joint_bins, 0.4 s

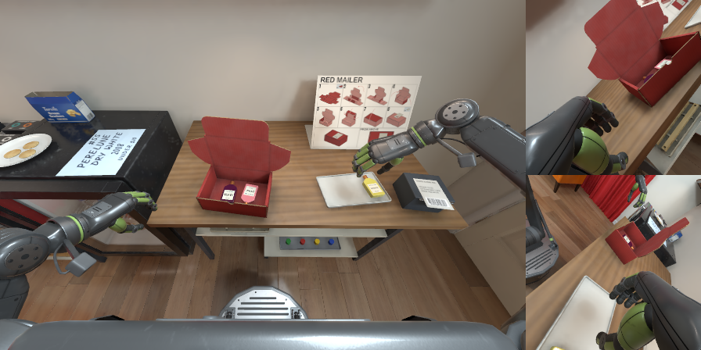R joints 67 67 -63 87 115 -81 -81, 463 -336 957, 15 0 -99, -7 100 -1, 54, tips 15 13 125, 21 81 126, 4 81 125, -12 81 122, -28 83 110. L joints -34 39 41 141 68 -63 -12, 323 325 927, 27 -10 -96, -89 36 -29, 40, tips 14 -20 124, 21 -75 125, 4 -75 125, -13 -75 122, -28 -77 109. Torso joints 412. Base. Head 0 50. Camera 97 0 1377, 64 0 -77, 0 -100 0

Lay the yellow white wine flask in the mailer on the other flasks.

132 113 129 60 125 94 69 141 128 128 128 128 128 128 128 128 128 128 128 128 128 128 128 128 128 128 128 128 128 128 107 128 128 128 128 128 128 128 128 128 128 128 128 128 128 128 128 128 128 128 128 128
